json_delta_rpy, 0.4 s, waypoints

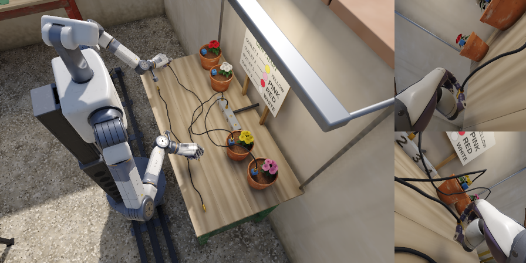R 401 -257 78, 34 -44 -83, 88 -17 45, 2, tips 18 34 107, 19 58 108, 7 45 63, -10 43 57, -20 38 54. L 494 444 68, 44 41 -80, -87 -4 -49, 2, tips 19 -34 107, 18 -58 108, 7 -43 66, -9 -40 59, -20 -38 54. Base. Camera 165 -751 1285, 21 46 -86, 91 -41 0

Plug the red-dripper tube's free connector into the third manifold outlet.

{"right": {"position": {"x": 0.6, "y": 88.7, "z": 42.7}, "rotation": {"roll": 14.6, "pitch": -18.0, "yaw": -4.6}, "grip": 0.01, "thumb": {"thumb_x": 1.4, "thumb_y": 20.8, "thumb_z": -13.1}, "index": {"index_x": 3.7, "index_y": -19.3, "index_z": -13.6}, "middle": {"middle_x": 0.0, "middle_y": 0.0, "middle_z": -0.1}, "ring": {"ring_x": -0.1, "ring_y": 0.3, "ring_z": -0.5}, "little": {"little_x": 0.7, "little_y": 0.0, "little_z": 0.3}}, "left": {"position": {"x": 41.5, "y": -11.5, "z": 32.4}, "rotation": {"roll": -15.7, "pitch": -17.6, "yaw": 4.8}, "grip": 0.00, "thumb": {"thumb_x": 1.7, "thumb_y": -20.8, "thumb_z": -13.9}, "index": {"index_x": 4.2, "index_y": 18.6, "index_z": -13.4}, "middle": {"middle_x": -0.1, "middle_y": 0.0, "middle_z": 0.8}, "ring": {"ring_x": -0.2, "ring_y": -0.2, "ring_z": -0.3}, "little": {"little_x": 1.3, "little_y": -0.1, "little_z": 0.5}}, "base": {"forward": -0.1, "left": 0.1, "turn_left": 0.0}}
